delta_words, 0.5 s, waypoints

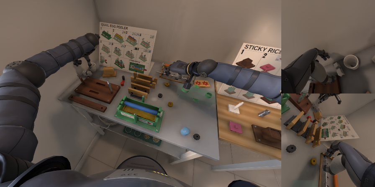R 191 440 474, 3 92 39, -78 -22 59, 32, tips 15 23 124, 23 70 125, 7 70 126, -10 40 66, -22 39 60. L -380 437 577, -15 99 2, 97 15 -17, 65, tips 15 -6 124, 24 -87 126, 6 -87 125, -10 -40 66, -21 -39 60. Base. Head 6 52. Camera 542, 0 79 61, 100 0 0

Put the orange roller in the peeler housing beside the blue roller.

R right 55 down 3 away 70 tipaway 3 cw 34 tipleft 11t500500500i500500500m500500500r500500499l500500500 L left 4 down 6 away 6 tipaway 1 ccw 3 open 1t500501500i500500500m500500500r500500499l500500499 B500500500
